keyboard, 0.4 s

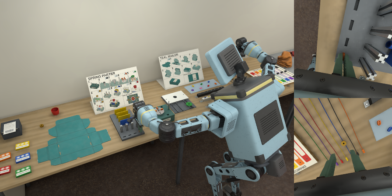R 806 1023 1959, 0 100 0, -99 0 -14, 40. L -62 1170 1244, 0 100 -1, -41 1 91, 5. Base. Camera 2002, -1 58 81, 100 1 0

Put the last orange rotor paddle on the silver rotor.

L> d33 r48 w31 q22 x5
